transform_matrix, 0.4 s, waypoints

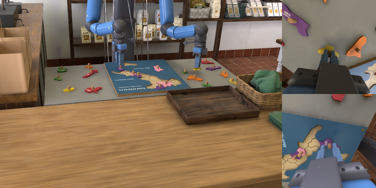R 279 -151 43, 0 1 -100, -97 -24 0, 25. L 439 304 36, 0 0 -100, 68 -73 0, 11. Base. Camera 2019 -691 719, -84 33 -44, 35 94 4
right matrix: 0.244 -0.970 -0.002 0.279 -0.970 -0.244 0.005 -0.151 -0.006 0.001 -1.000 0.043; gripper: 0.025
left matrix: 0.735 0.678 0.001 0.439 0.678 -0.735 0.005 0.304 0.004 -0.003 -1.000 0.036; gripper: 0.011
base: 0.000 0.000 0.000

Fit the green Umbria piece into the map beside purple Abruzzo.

right matrix: 0.244 -0.970 -0.001 0.295 -0.970 -0.244 0.004 -0.219 -0.004 0.000 -1.000 0.047; gripper: 0.040
left matrix: 0.888 0.459 -0.006 0.424 0.459 -0.888 0.001 0.229 -0.005 -0.004 -1.000 0.054; gripper: 0.000
